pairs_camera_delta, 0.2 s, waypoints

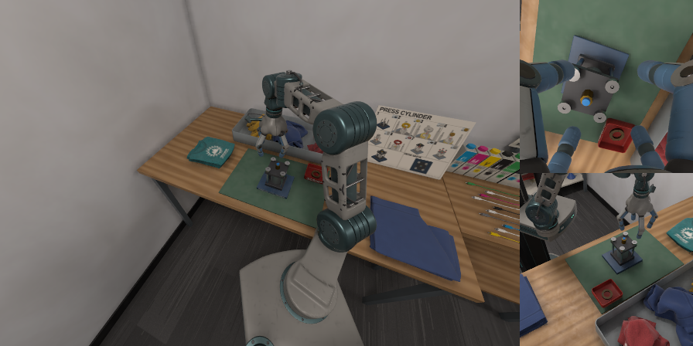R 51 -115 758, 0 64 77, 75 -51 43, 98, tips 0 -59 158, 59 0 158, 0 58 158, -60 0 158. Base. Camera 733, 0 -65 -76

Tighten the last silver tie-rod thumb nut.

position x=-44 y=-4 z=-51 rotation rx=-0.2 ry=+0.1 rz=-0.1 grip=+1 thumb thumb_x=+0 thumb_y=+0 thumb_z=+0 index index_x=+1 index_y=+0 index_z=+0 middle middle_x=+0 middle_y=+1 middle_z=+0 ring ring_x=-1 ring_y=+0 ring_z=+0 | base forward=+0 left=+0 turn_left=+0.0
